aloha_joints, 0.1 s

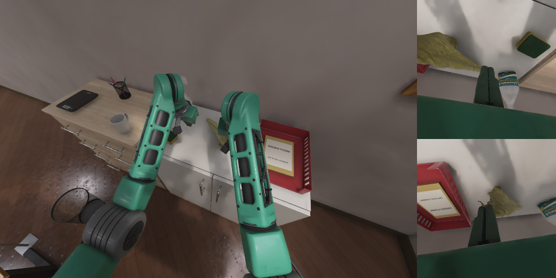R joints -28 39 39 37 134 118 156, 633 74 306, 34 6 -94, -18 98 0, 2. L joints 4 20 51 52 135 129 130, 639 271 307, 35 0 -94, 0 100 0, 0. Torso joints 262. Base. Head 23 52. Camera 269 29 758, 57 24 -79, 38 -92 0
[0.062, 0.354, 0.889, 0.915, 2.350, 2.259, 2.273, 0.00, -0.491, 0.686, 0.689, 0.639, 2.342, 2.061, 2.730, 0.02, 0.262, 0.000, 0.000, 0.000, 0.393, 0.906]

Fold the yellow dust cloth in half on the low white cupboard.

[0.060, 0.369, 0.942, 0.953, 2.224, 2.438, 2.152, 0.00, -0.504, 0.682, 0.804, 0.614, 2.259, 2.172, 2.672, 0.00, 0.263, 0.000, 0.000, 0.000, 0.393, 0.906]
